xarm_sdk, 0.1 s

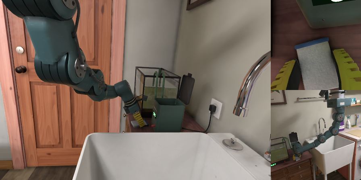R 298 460 14, 47 8 -88, 17 -99 0, 57. Base. Camera 143 -360 426, 13 96 -26, 99 -12 7
arm.set_servo_cartesian([297.8, 459.9, 13.9, 179.8, -28.4, 9.9])
arm.set_gripper_position(526)
base.move(0.0, 0.0, 0.0)

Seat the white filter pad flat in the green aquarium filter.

arm.set_servo_cartesian([295.0, 460.0, 19.9, 179.8, -28.4, 9.9])
arm.set_gripper_position(487)
base.move(-0.2, 0.0, 0.0)
